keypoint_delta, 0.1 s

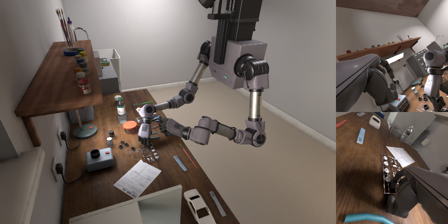R -124 831 1000, 0 100 0, -13 0 -99, 8, tips 16 30 108, 22 62 109, 5 43 74, -11 40 66, -27 38 59. L -33 613 858, -72 60 34, 57 80 -20, 5, tips 15 -31 109, 22 -58 110, 5 -45 64, -12 -43 57, -28 -39 52. Base. Camera 1588, 0 51 86, 100 0 0

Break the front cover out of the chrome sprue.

R500482500t500500500i500500500m500500500r500500500l500500500 L500500500497496501503504499t501495498i500505498m500500500r500500500l500501501 B500500500
